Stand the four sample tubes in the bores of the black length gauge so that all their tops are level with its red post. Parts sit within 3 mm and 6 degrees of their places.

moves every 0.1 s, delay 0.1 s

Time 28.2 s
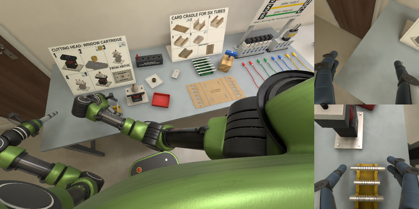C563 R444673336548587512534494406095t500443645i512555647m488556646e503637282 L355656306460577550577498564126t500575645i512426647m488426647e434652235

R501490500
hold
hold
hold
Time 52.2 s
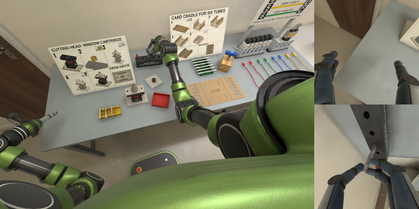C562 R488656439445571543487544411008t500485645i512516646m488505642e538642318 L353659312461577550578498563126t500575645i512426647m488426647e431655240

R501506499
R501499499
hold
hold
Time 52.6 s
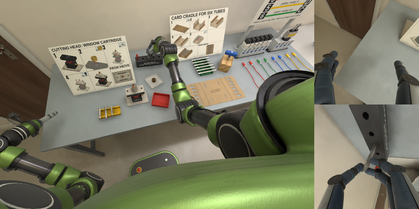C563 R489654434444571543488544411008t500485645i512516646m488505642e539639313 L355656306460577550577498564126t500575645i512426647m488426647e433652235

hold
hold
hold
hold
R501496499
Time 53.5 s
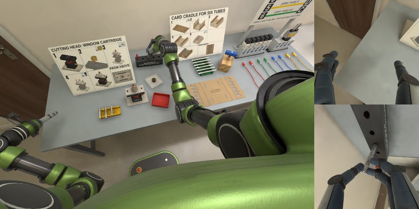C562 R488655439445571543487544411008t500485645i512516646m488505642e538642317 L353659312461577550578499563126t500575645i512426647m488426647e431655240

hold
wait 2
R500500500
R500501500
R500501501
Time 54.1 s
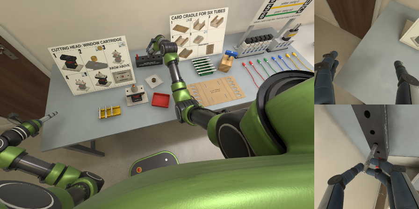C562 R488655440445571543487544411008t500485645i512516646m488505642e537642318 L353659312461577550578498563126t500575645i512426647m488426647e431655240

R500501500
R501502500
R501504499
R501505499
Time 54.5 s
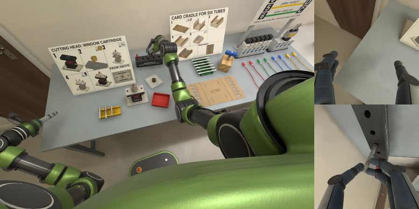C562 R488656440445571543488544411008t500485645i512516646m488505642e537641318 L353659312461577550578498563126t500575645i512426647m488426647e431655240

R501506499
R501506499
R501499499
hold
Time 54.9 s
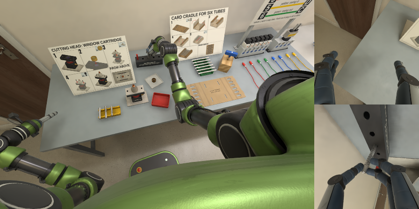C563 R489654435444571543488544411008t500485645i512516646m488504642e539638313 L355656306460577550577498564126t500575645i512426647m488426647e433652234

hold
hold
hold
hold
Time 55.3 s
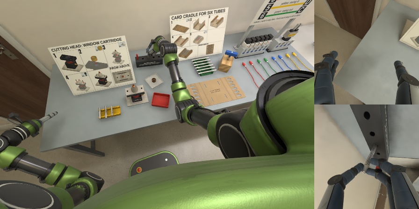C562 R488657440445571543487544411008t500485645i512516646m488505642e538642318 L353660312461577550578499563126t500575645i512426647m488426647e431655240

R501496498
R500494499
R500493499
hold
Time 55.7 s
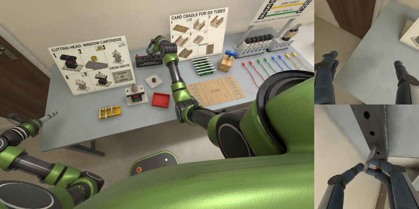C563 R489653435444571543488544411008t500485645i512516646m488505642e539638313 L355656306460577550577498564126t500575645i512426647m488426647e433652234

R501497499
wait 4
R500500499
R500501499
R500502499
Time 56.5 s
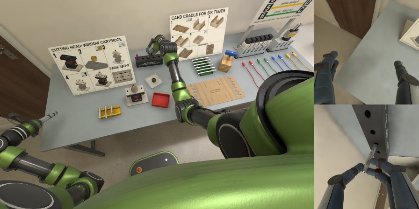C562 R488655440445571543487544411008t500485645i512516646m488505642e537641318 L353659312461577550578498563126t500575645i512426647m488426647e431655240

R501504499
R501505499
R501506499
R501506499
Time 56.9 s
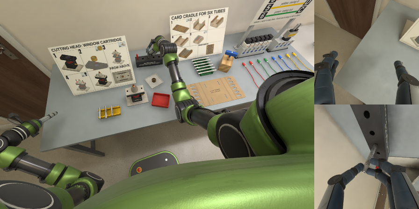C562 R488657440445571543488544411008t500485645i512516646m488505642e537642318 L353659312461577550578498563126t500575645i512426647m488426647e431655240

R501506499
R501506499
R501506499
R501506499
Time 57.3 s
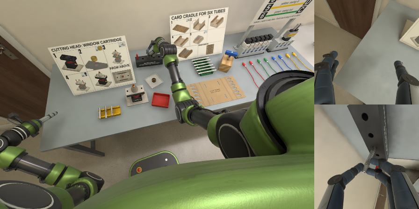C562 R488659440445571543488544411008t500485645i512516646m488505642e538642317 L353659312461577550578498563126t500575645i512426647m488426647e431655240

R501505499
R501504500
R500504500
R500504499
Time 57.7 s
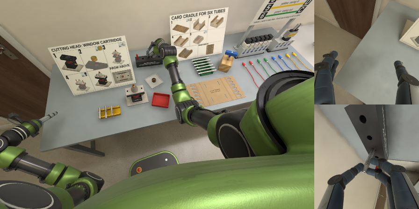C562 R488661440445571543487544411008t500485645i512516646m488505642e538642317 L353659312461577550578498563126t500575645i512426647m488426647e431655240

R501504499
R501504499
R501499499
hold
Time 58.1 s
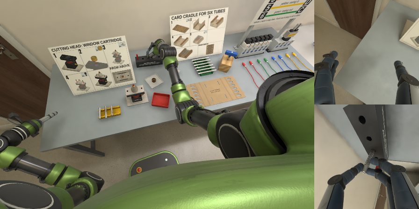C563 R489659435444571543488544411008t500485645i512516646m488505642e539639312 L355656306460577550577498564126t500575645i512426647m488426647e433652234

hold
hold
hold
hold
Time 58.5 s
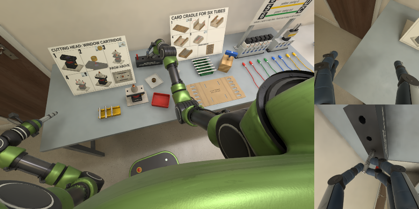C563 R489658435444571543488544411008t500485645i512516646m488505642e539639312 L355656306460577550577498564126t500575645i512426647m488426647e433652234

R501494499
R501489499
R503480500
R506476500500501500500
R518479502500504499500
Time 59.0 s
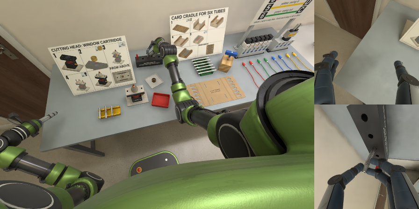C562 R488658440445571543487544411008t500485645i512516646m488505642e538642317 L353659312461577550578499563126t500575645i512426647m488426647e431655240

R528488504500506498500
R528498504500506498500
R519503502500504499500
R509504501
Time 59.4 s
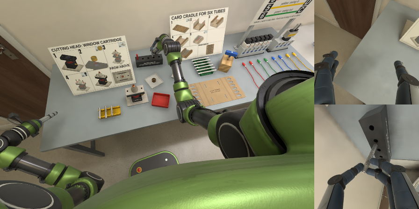C563 R498651436449573546483544412008t500485645i512516646m488505642e541639313 L355656306460577550577498564126t500575645i512426647m488426647e433652234

R504503500500501500500
hold
hold
hold
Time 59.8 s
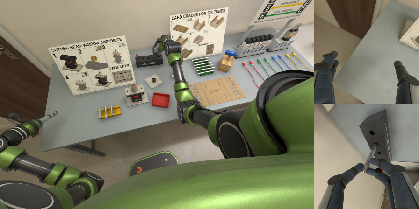C562 R498656441449573547482544412008t500485645i512516646m488505642e540642317 L353659312461577550578498563126t500575645i512426647m488426647e431655240

hold
R501499498
R501500498501501501500
hold
R501501498
R501502499
R501505499
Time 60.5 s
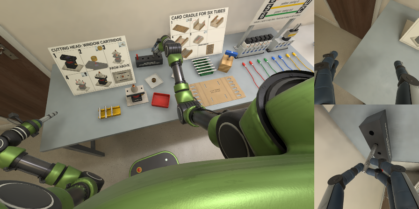C562 R498656441449572547481544412008t500485645i512516646m488505642e540643316 L353659312461577550578498563126t500575645i512426647m488426647e431655240

R501506499
R501506499
R501506499
R501506499
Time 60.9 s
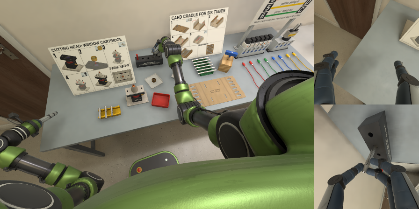C563 R495658433449572547482544412008t500485645i512516646m488505642e539643308 L352659302460577550577499564126t500575645i512426647m488426647e430655231

R501506499
R501506499
R500506499
R500506499
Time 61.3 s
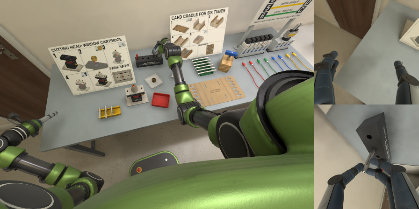C563 R499657436449572547481544412008t500485645i512516646m488505642e542640311 L355656306460577550577498564126t500575645i512426647m488426647e433652234

R500505499
R501505499
R501505499
R501505499
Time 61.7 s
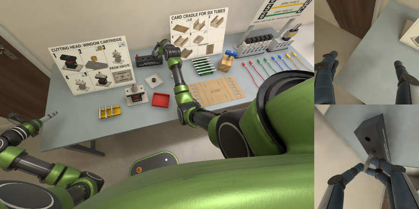C562 R498662441449572547481544412008t500485645i512516646m488505642e540643315 L353659312461577550578498563126t500575645i512426647m488426647e431655240

R501504499
R501504499
R501504499
R501505499
